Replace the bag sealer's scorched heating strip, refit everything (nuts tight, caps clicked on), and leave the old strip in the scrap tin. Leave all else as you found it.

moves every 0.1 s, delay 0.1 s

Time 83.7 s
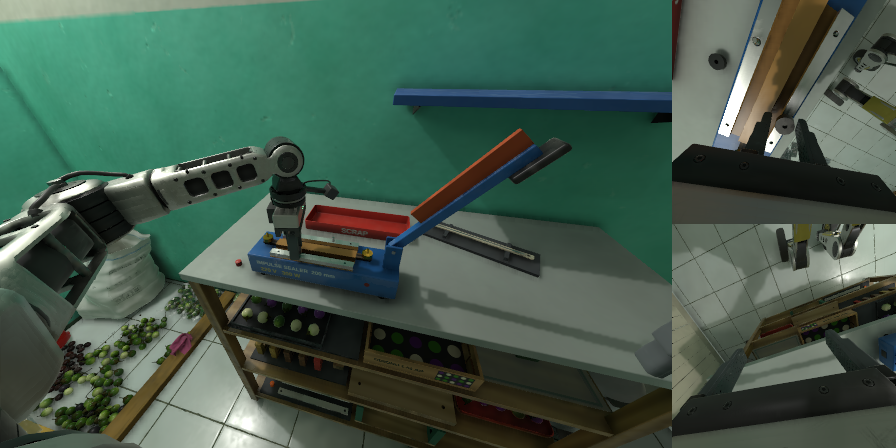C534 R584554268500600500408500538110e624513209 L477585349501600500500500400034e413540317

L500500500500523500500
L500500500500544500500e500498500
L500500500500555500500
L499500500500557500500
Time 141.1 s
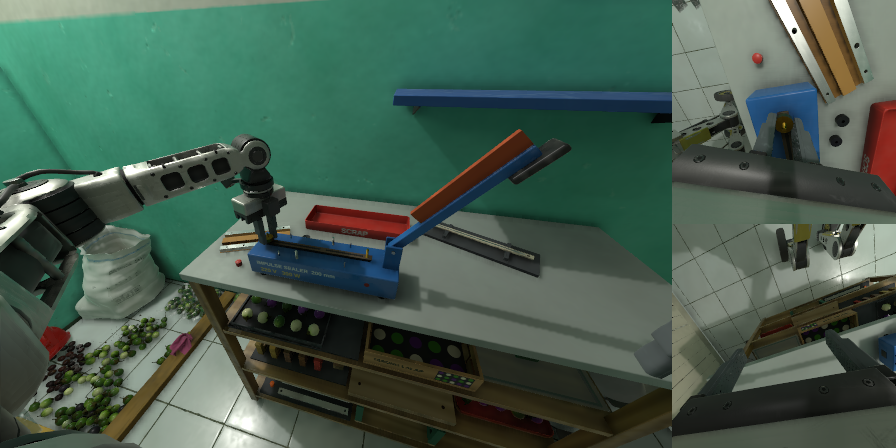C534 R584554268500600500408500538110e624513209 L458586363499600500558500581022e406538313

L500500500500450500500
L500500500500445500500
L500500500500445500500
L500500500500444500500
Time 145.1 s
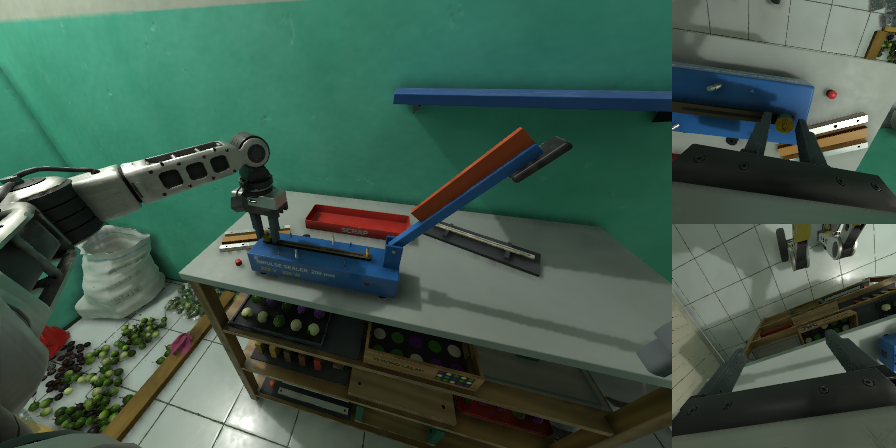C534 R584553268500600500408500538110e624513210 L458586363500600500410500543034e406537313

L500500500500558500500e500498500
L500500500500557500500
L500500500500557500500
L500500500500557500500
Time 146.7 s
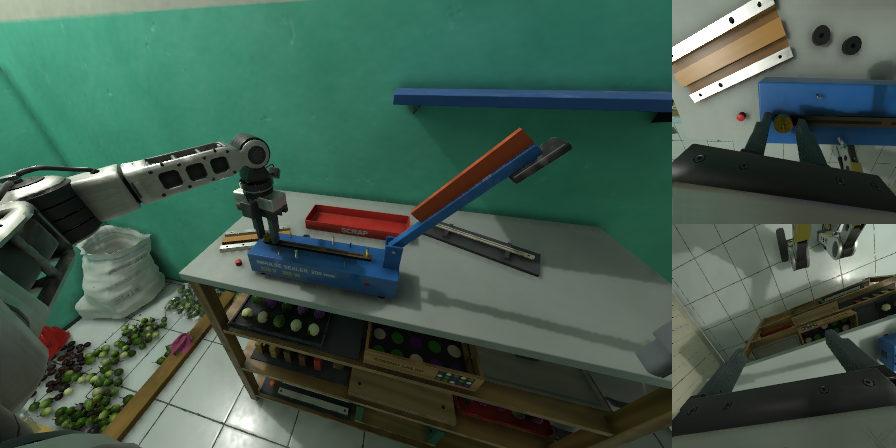C534 R584554268500600500408500538110e624513209 L458586363500600500589500455034e406537312

hold
hold
L500500500500496500500
L500500500500476500500
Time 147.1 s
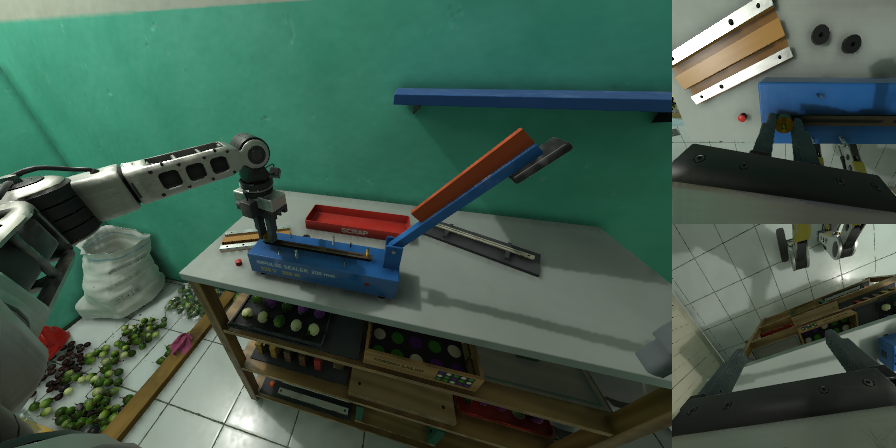C534 R584554268500600500408500538110e624513209 L458586363500600500589500455022e406537312

L500499500500455500500
L501499500500445500500e500498500
L501499500500443500500
L500499500500442500500
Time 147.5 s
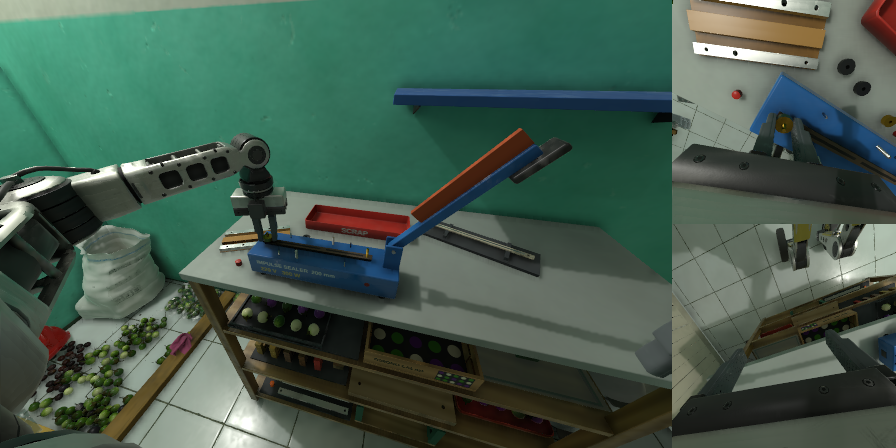C534 R584554268500600500408500538110e624513209 L458586363500600500598500518022e406537312

L500499500500442500500
L500499500500443500500
L501499500500443500500e500498500
L501499500500443500500
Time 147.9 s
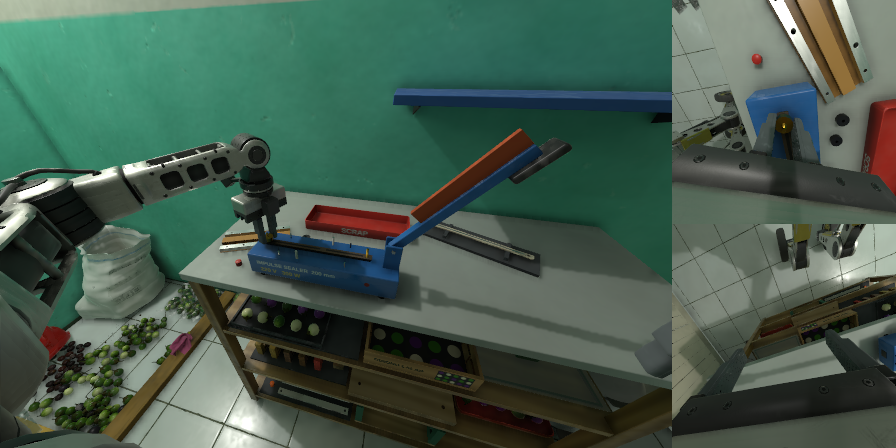C534 R584554268500600500408500538110e624513209 L458586363499600500552500585022e406538313

L501500500500442500500
L500499500500442500500
L500499500500443500500
L501499500500443500500e500499500
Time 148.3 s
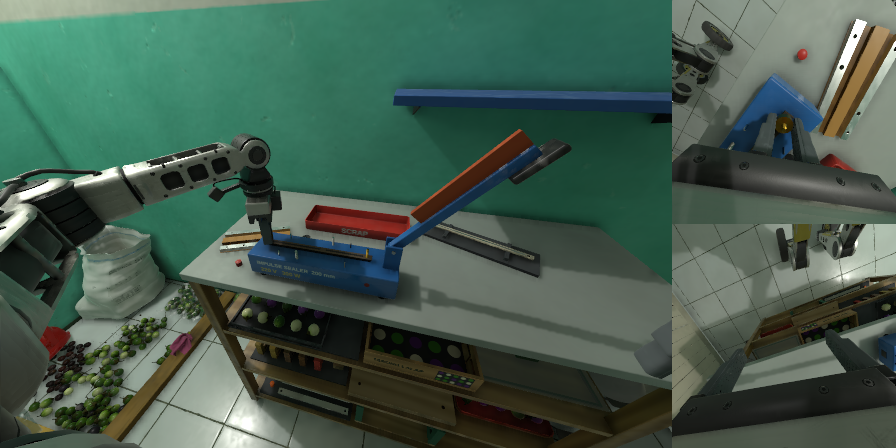C534 R584554268500600500408500538110e624513209 L458586363500600500470500595022e407538313

L501499500500443500500
L501499500500443500500
L501500500500442500500
L501499500500442500500e499497500
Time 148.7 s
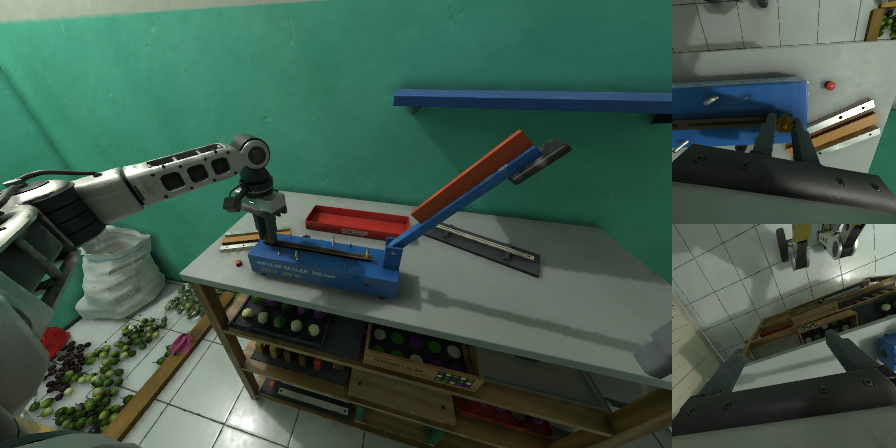C534 R584554268500600500408500538110e624513209 L458586363500600500409500541022e407538313

L501499500500443500500
L501499500500443500500
L501499500500443500500
L501499500500443500500
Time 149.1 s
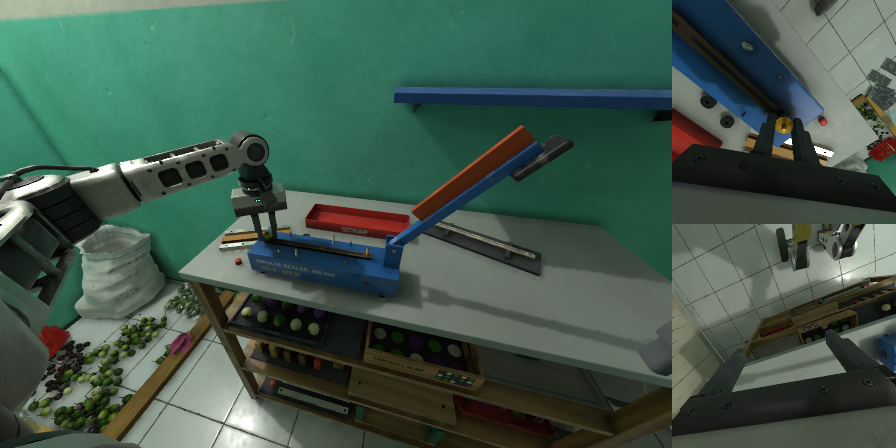C534 R584553268500600500408500538110e624513210 L458585363500600500409500459022e406537312

L501500500500442500500
L501499500500442500500e500498500
L501499500500443500500
L501499500500443500500
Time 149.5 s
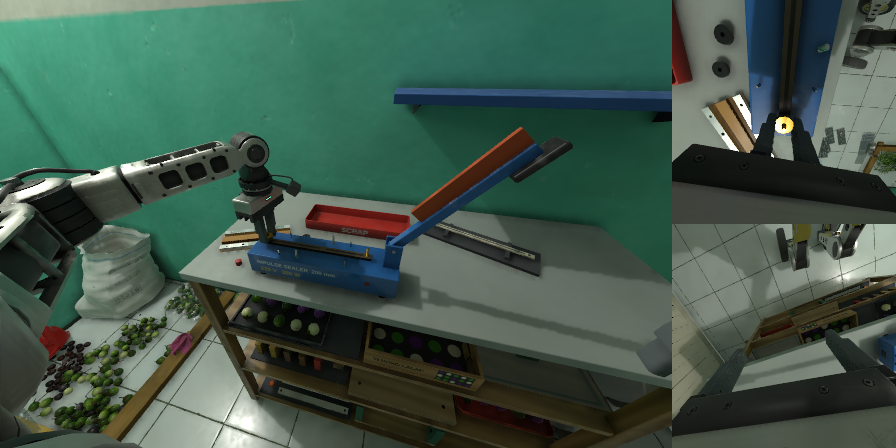C534 R584554268500600500408500538110e624513209 L458586363500600500470500405022e406538312

L501499500500446500500
L501499500500466500500
hold
L501500500500498500500
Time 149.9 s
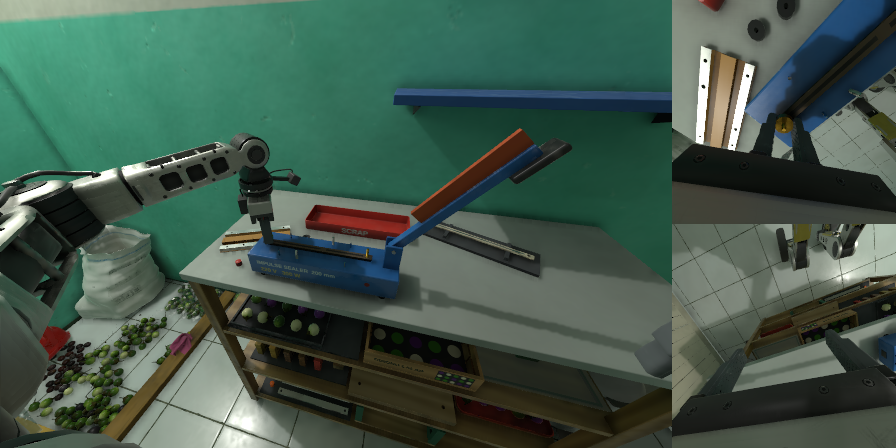C534 R584554268500600500408500538110e624513209 L458586363500600500531500405022e406538312

hold
hold
L501500500500501500512
hold
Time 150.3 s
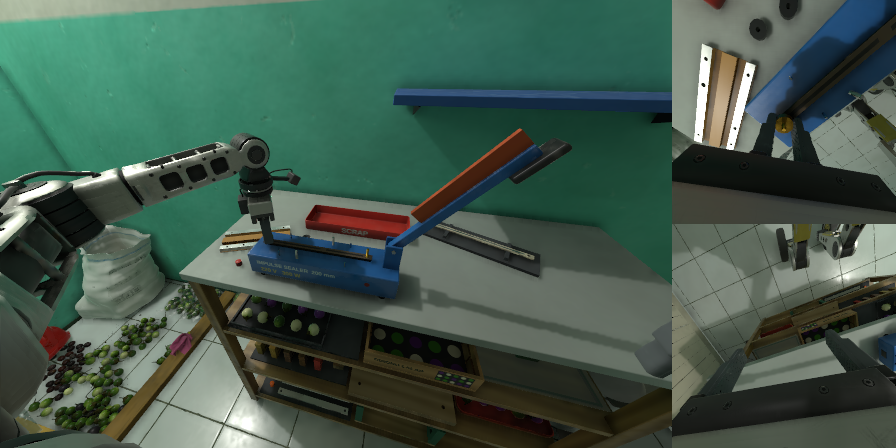C534 R584554268500600500408500538110e624513209 L458586363500600500532500405022e406539312

hold
L499500500
L499500500500504500500
L499500500500523500500
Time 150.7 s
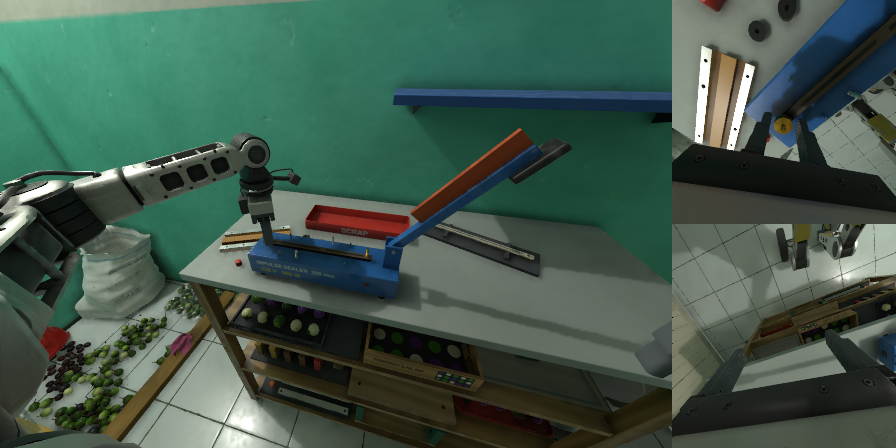C534 R584554268500600500408500538110e624513209 L458586363500600500530500405034e406539313

L500500500500544500500e500498500
L500500500500555500500
L500500500500557500500
L500501499500558500500
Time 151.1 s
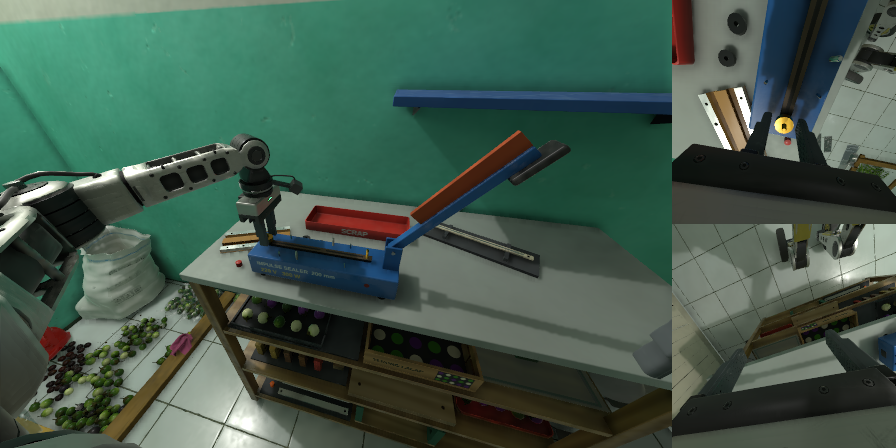C534 R584555269500600500408500538110e624513209 L458586363501600500468500405034e406539312

L500500500500558500500e499496500
L500500500500557500500
L500499500500557500500
L500499500500557500500
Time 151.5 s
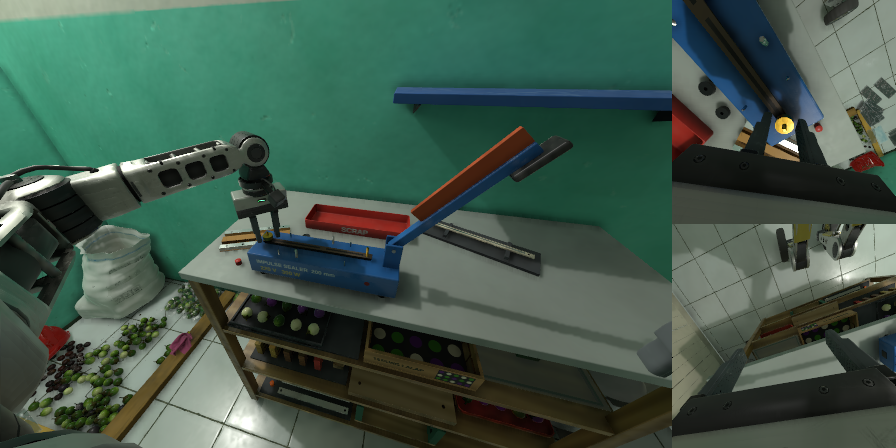C534 R584553268500600500408500538110e623513210 L458585363501600500408500462034e406537312

L500500500500557500500
L500500500500557500500
L500500500500558500500e500497500
L500500500500558500500
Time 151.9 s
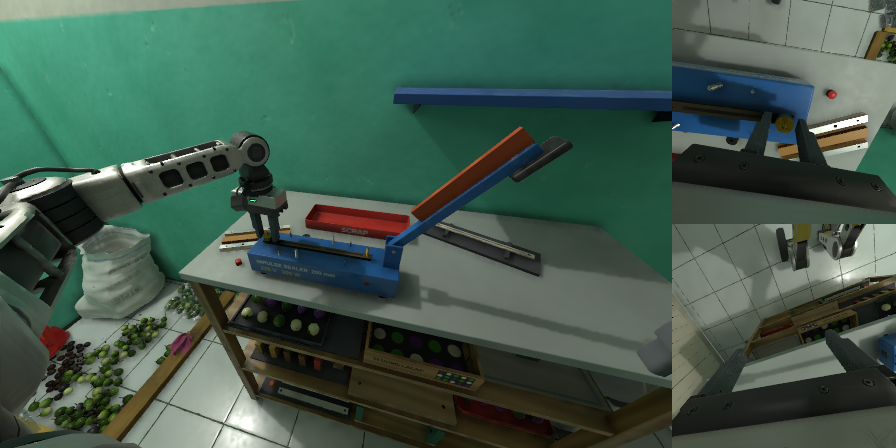C534 R584553268500600500408500538110e624513210 L458585363500600499410501543034e406537313

L500500500500557500500
L500501500500557500500
L500500500500557500500
L500500500500557500500
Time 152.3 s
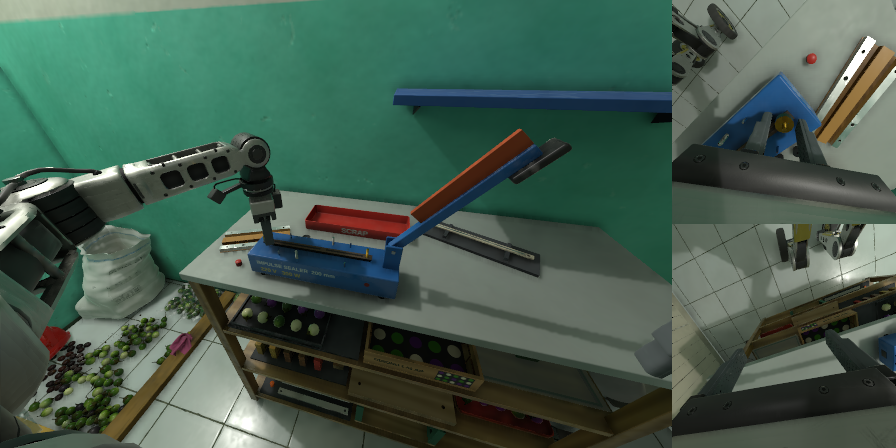C534 R584554268500600500408500538110e624513209 L458586363500600499473501596034e407538313

L500500500500558500500e500498500
L500500500500558500500
L500500500501557500500
L500500500501557500500
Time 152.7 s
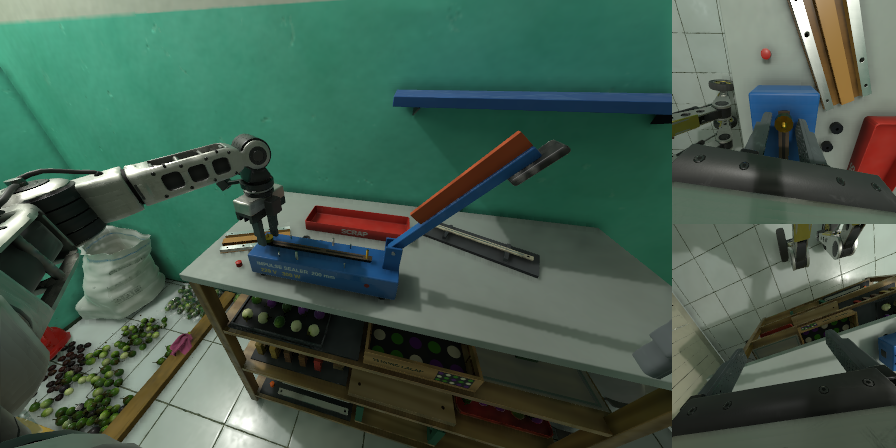C534 R584555269500600500408500538110e624513209 L458587363499600500554501584034e407538313

L500500500500557500500e499496500
L500500500500557500500
L500499500500557500500
L499500500500558500500
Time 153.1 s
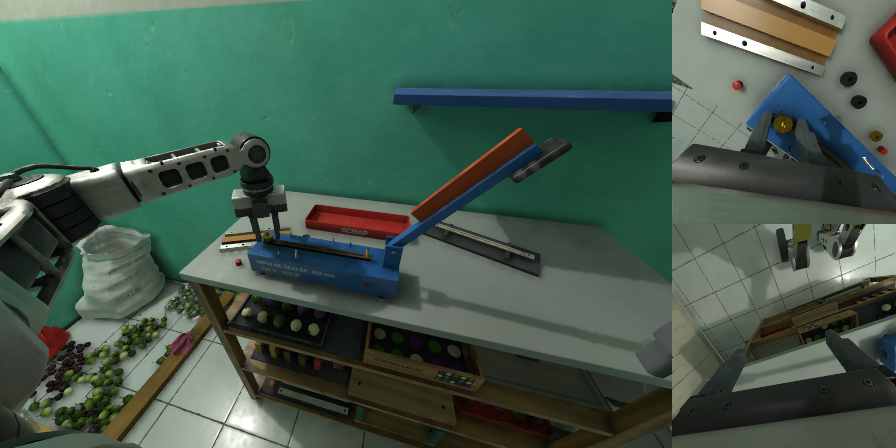C534 R584554268500600500408500538110e624513209 L458585363500600501599500515034e406536312

L499501500500554500500
L500500500500534500500
L500500500500512500466
hold
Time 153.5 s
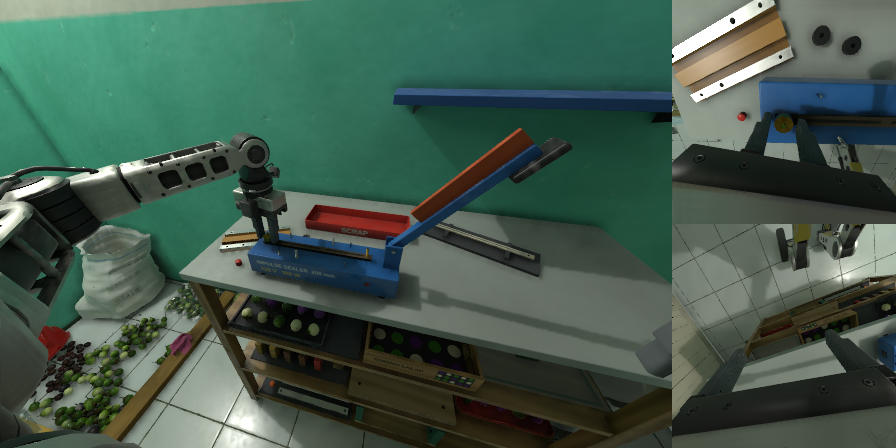C534 R584554268500600500408500538110e624513209 L458586363500600501589500455034e406537312

L500500500
L501500500500500500500
L501500500500496500500
L501500500500477500500
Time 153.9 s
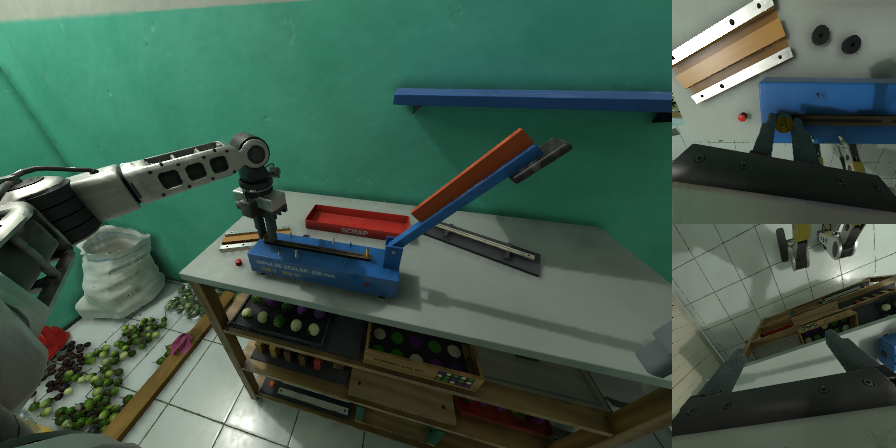C534 R584554268500600500408500538110e624513209 L458586363500600501589500455022e406537312

L500500500500456500500e500499500
L500500500500445500500
L500500500500442500500
L500500500500442500500e501499501
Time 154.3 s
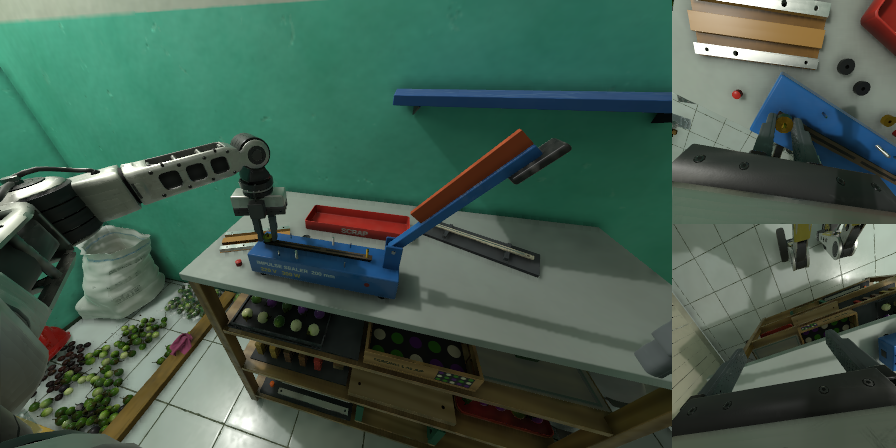C534 R584554269500600500408500538110e624513210 L458586363500600500598500518022e406537312

L501500500500443500500
L500500500500443500500
L500500500500443500500
L500500500500442500500
